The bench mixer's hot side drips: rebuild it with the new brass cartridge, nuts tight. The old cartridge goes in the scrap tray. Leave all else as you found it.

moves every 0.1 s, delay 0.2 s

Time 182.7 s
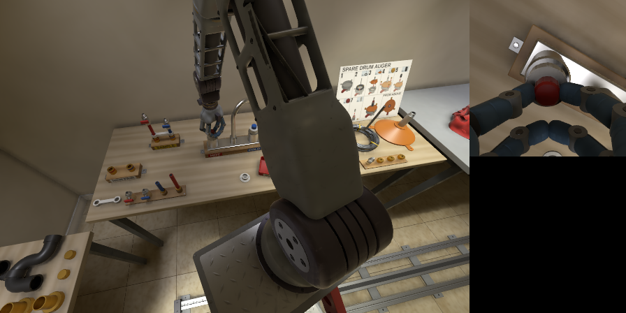C554 R477647389500600500588500548018t518483646i518517646m482506642r482495642e499504342 E472554

R491500501500560500500
R491500503500558500500
R493500504501550500500
R495500504500539500500
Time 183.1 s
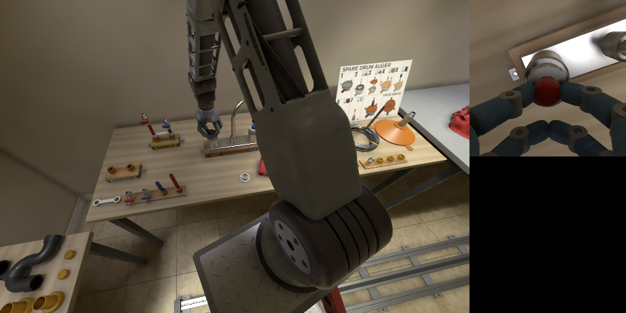C554 R474647389500600500593500464018t518483646i518517646m482506642r482495642e497505342 E472554

R498500502500522500500
hold
R500500500
hold
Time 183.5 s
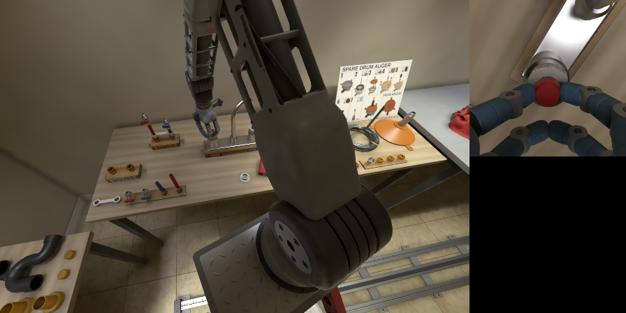C554 R472647390500600500568500426018t518483646i518517646m482506642r482495642e496505342 E472554

hold
R500500500
hold
R500501500
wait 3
Rt500507497i499490496m500496498r500504498
Rt500501500i500499500m500499500r500501500
R500500500500499500500t500499500i500501500m500501500r500499500
hold
R500501500500498500500t500499500i500501500m500501500r500499500
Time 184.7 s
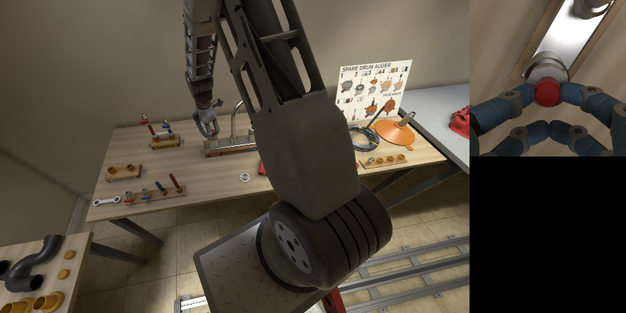C554 R472647390500600500567500426019t518483646i518518646m482507642r482494643e496505342 E472554

R501501499500497500500t500499500m500501500r500499500
R502500498500487500500t500495500i500504500m500505501r500495501
R503500498500475500500t500493500i500506500m500511502r500488502
R505500497500460500500i500504500m500512503r500487503
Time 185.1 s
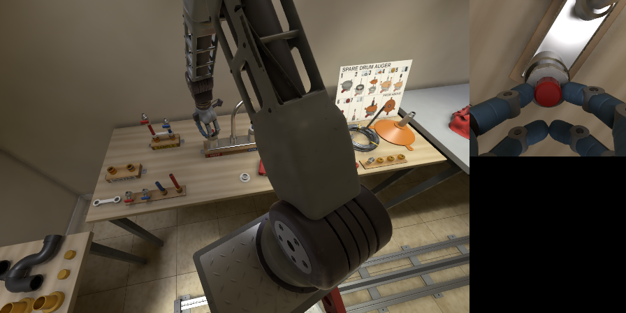C554 R472647390500600500570500428023t518481646i518520646m482508642r482493643e496505342 E472554

R508500496500448500500t500499500m500511503r500489502
R509500498500442500500r500493502
R509500500500441500500m500504501r500496501
R509500502499441500500
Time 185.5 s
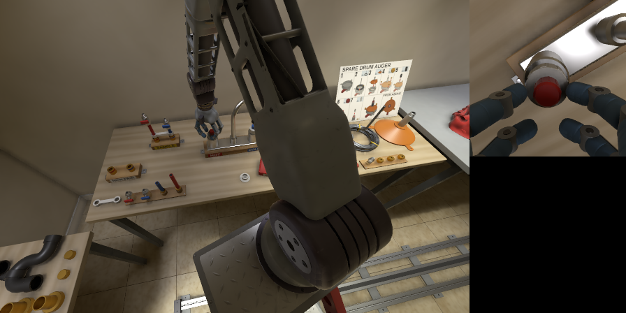C554 R474647389500600500597500474034t518475646i518524646m482519645r482481645e497504342 E472554

R509499504499441500500
R507500506500441500500r500499500
R506500507500440500500
R504500508500440500500
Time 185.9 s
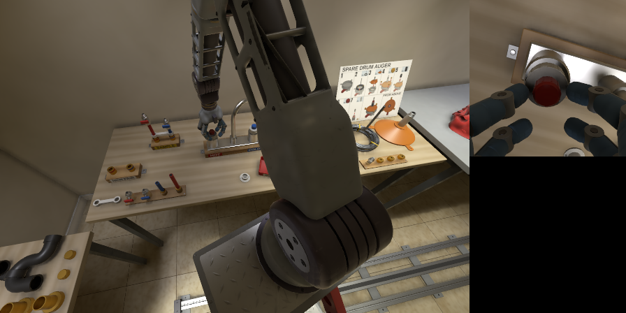C554 R478647389500600500583500556032t518476646i518524646m482523646r482477646e499504343 E472554

R502500509500441500500
R500500509500441500500
R499501509500441500500
R497500509500441500500
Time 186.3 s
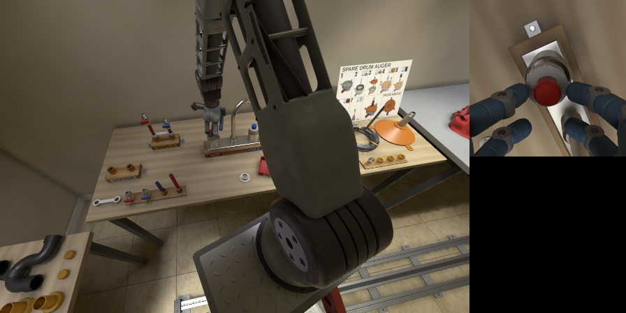C554 R480647393500600500511500599032t518476646i518524646m482523646r482476646e501505344 E472554

R495500508499441500500
R493500506499441500500
R492500505500441500500
R491500503500440500500
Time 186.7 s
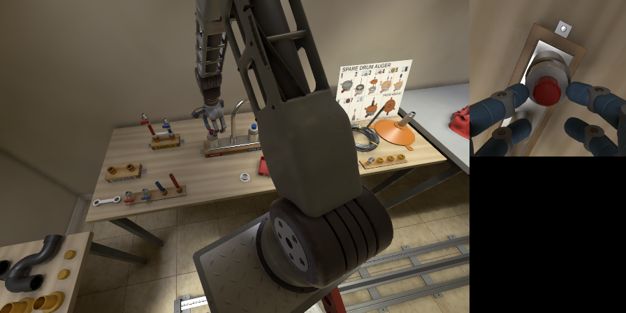C554 R479647396500600500432500573032t518476646i518524646m482523646r482476646e500507346 E472554

R491500501500440500500
R491500499500441500500
R491500497500441500500
R492500495500441500500
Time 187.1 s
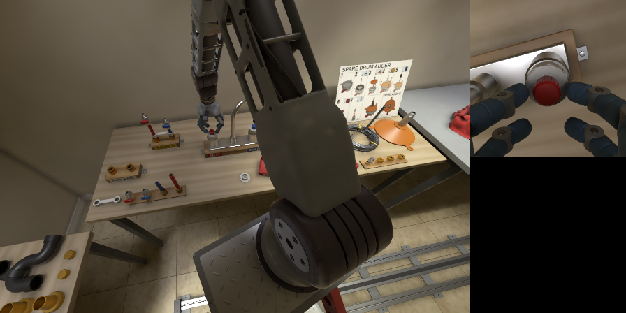C554 R475647398500600500400500496032t518476646i518524646m482523646r482476646e498508346 E472554

R493500494500442500500
R496500494499450500500
R497500495499462500500
R499500497500478500500
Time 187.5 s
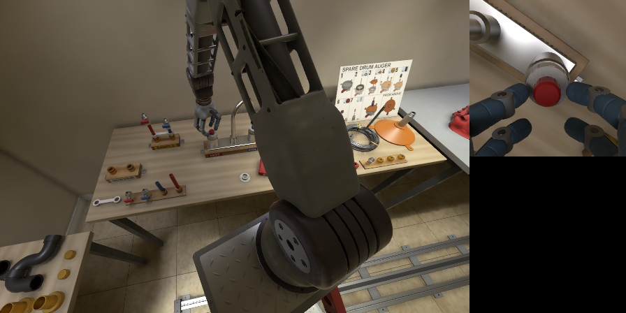C554 R472647396500600500438500422032t518476646i518524646m482523646r482476646e496508345 E472554

hold
R500500500
hold
Rt500502500i500499500m500499500r500501500
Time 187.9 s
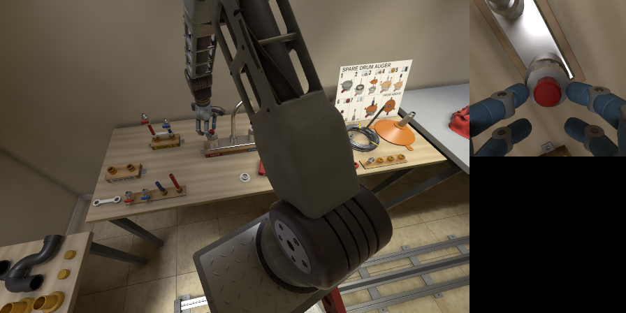C554 R471647395500600500470500405032t518476646i518524646m482523646r482476646e496507344 E472554

Rt500505500i500496500m500496500r500505500
R500500500500501500500t500508500i500492500m500492500r500508500
Rt500510500i500489500m500490500r500511500
R500500500500501500500t500505500i500494500m500496500r500505500
R500500500500502500500t500499499i500501500m500496500r500505500
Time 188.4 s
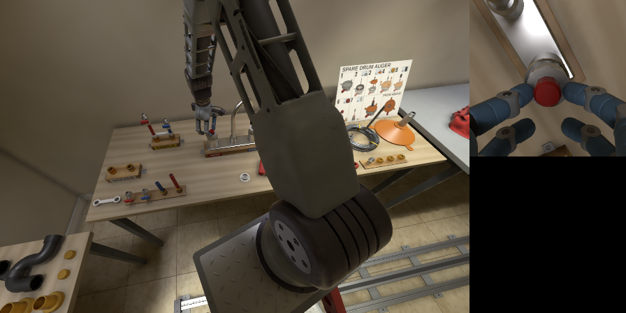C554 R471647395500600500469500405022t518482647i518520646m482519646r482481646e496507344 E472554

R500500500500504500500t500508497i500490496m500493497r500507497
R501500502500512500500t500520491i500474488m500477489r500523489
R502500503500524500500t500531484i500460477m500465478r500535477
R503500505500540500500t500533481i500457472m500467477r500533476
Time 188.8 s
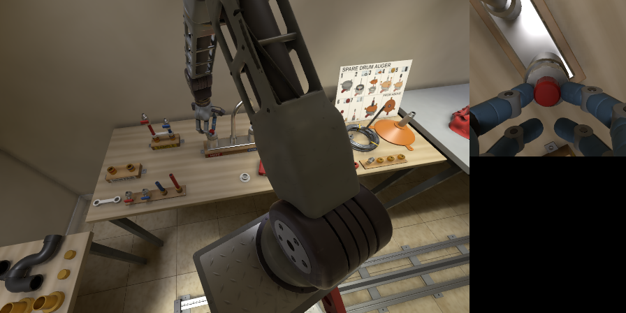C554 R471647395500600500464500407019t518482647i518518646m482511645r482489645e496507344 E472554

R505499506500551500500t501532482i500458474m500470480r500530479
R507498505500557500500t501530483i500460475m500472481r500528481
R508498504500558500500t501529484i500461476m500473482r500527482
R508498502500558500500t500529485i500461477m500474483r500527483
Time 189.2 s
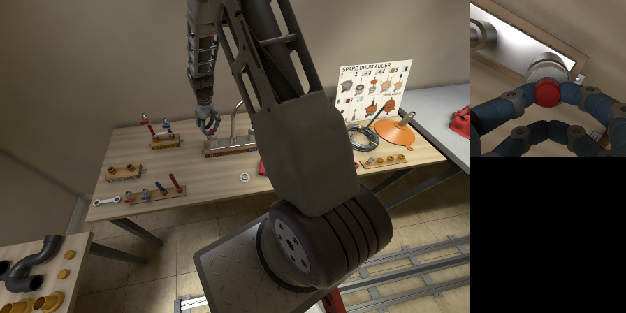C554 R473647397500600500417500444016t518485646i518516646m482505642r482495642e497508345 E472554

R509498500500558500500t500528485i500462477r500526483
R509498498500558500500i500462478m500474484
R508498497500558500500m500475484
R507499495500558500500
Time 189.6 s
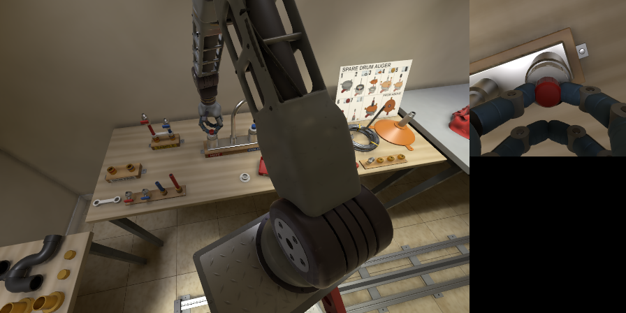C554 R477647397500600500406500534016t518485646i518516646m482505642r482495642e499508346 E472554

R506499493500558500500
R504498492500558500500
R503499492500558500500
R501499491500558500500t500527486i500463479r500525484
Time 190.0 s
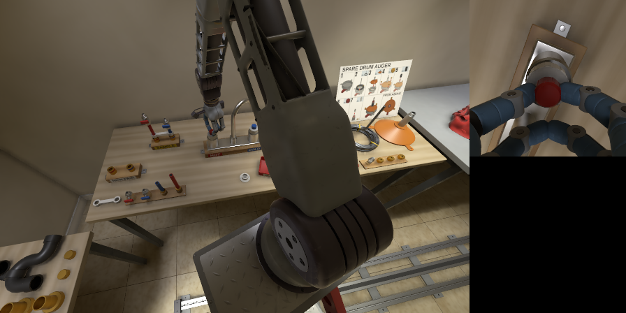C554 R480647395500600500463500593016t518485646i518516646m482505642r482495642e501506345 E472554

R499499491500559500500
R497499491500559500500
R496499492500558500500
R494499494500558500500
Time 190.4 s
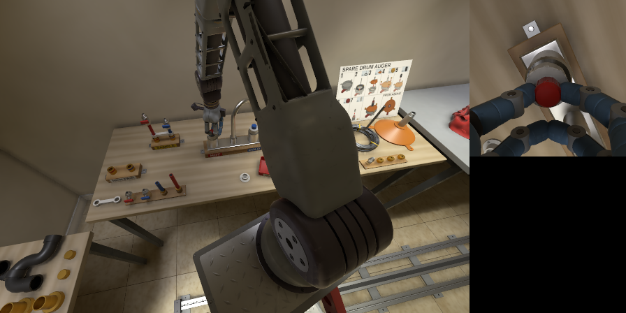C554 R479647391500600500536500593016t518485646i518516646m482505642r482495642e500505344 E472554

R493499495501556500500
R494499497501544500500
R496499498500530500500
R497499499500523500500
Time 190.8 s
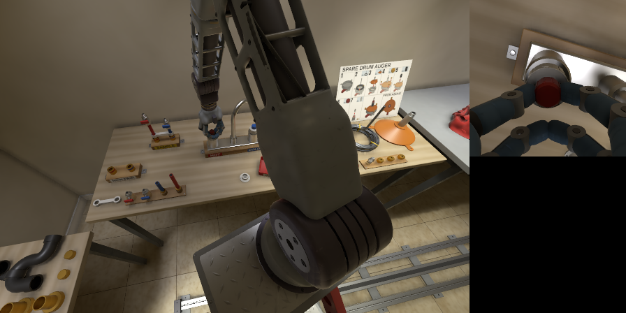C554 R477647389500600500592500539016t518485646i518517646m482505642r482495642e499504343 E472554

R497499500500522500500m500476485
R497499500500522500500
R497499500500521500500
R497499500501521500500
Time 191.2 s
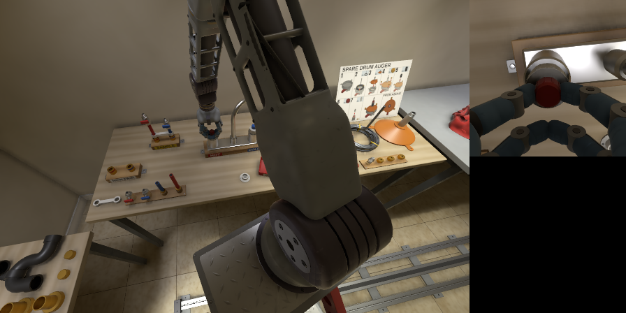C554 R475647389500600500600500505016t518485646i518517646m482505642r482495642e498505342 E472554

R497499500501522500500
R497499501500522500500
R497499501500521500500
R498499500500513500500
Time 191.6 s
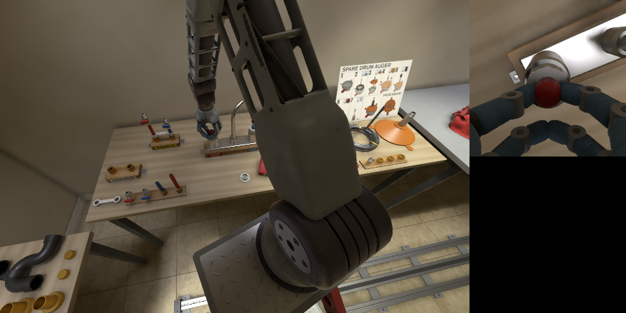C554 R474647389500600500597500475016t517485646i518517646m482505642r482495642e497505342 E472554

R500499500500505500500
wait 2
Rt501514494i500480491m500487493r500513493
Rt500499500i500499500m500499500r500501500
Ri500501500m500501500r500499500
R500499499500500500500
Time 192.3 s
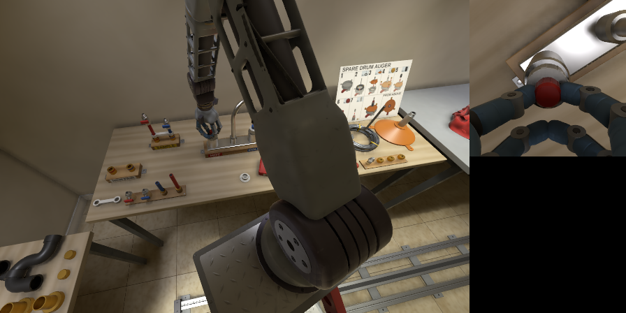C554 R473647389500600500592500461017t517484646i518517646m482505642r482495642e497505342 E472554

Rt500500499m500500499r500500499
R500498500i500501500m500500499r500500499
R500492500t500496499i500504499m500505500r500496500
R500483500501498500500t501492500i500509500m500513503r500486503
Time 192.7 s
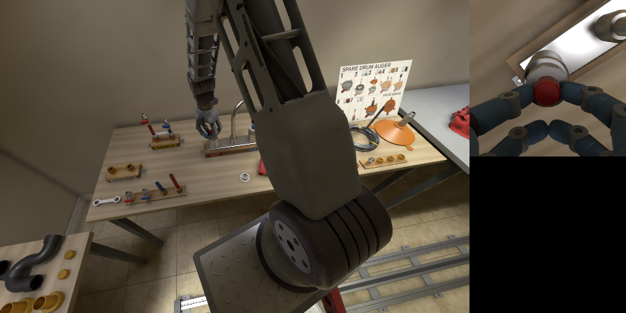C554 R473647389500600500592500461022t517481646i518519647m482507642r482493643e497505342 E472554

R500475500500489500500t502488501i500511500m500518504r500481504
R500471499500478500500t501488500i500512500m500520503r500480503
R500470497500464500500t501489500i500511500m500518502r500483502
R499471492500454500500t500491500i500510500m500514501r500486501
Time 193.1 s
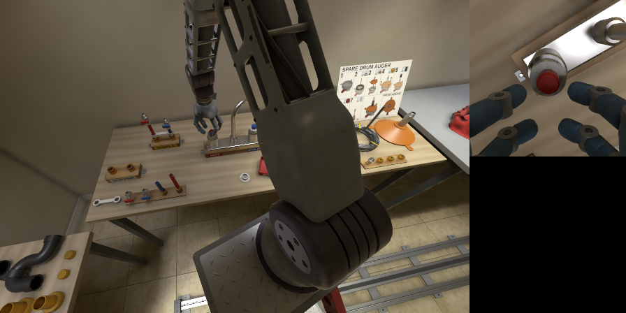C554 R473639389500600500596500471040t518472647i518527647m482520645r482479646e498501339 E472554

R499475487500449500500t500495500i500506500m500509500
R500479483500448500500i500503500m500505500
R500482479499448500500
R499483475499448500500
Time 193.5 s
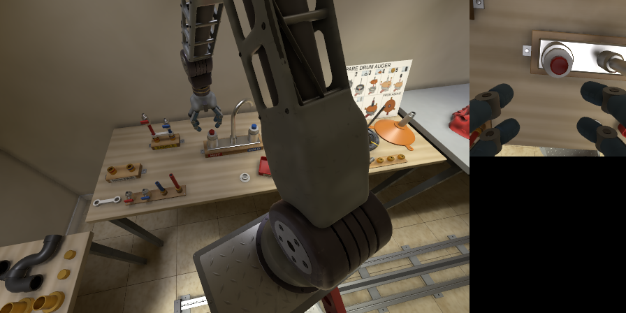C554 R473628385500600501593500536060t518462647i518538647m482536647r482464647e501493332 E472554

R498484471500447500500
R499484470500449500500
R499487475500459500500
R499490481499470500500
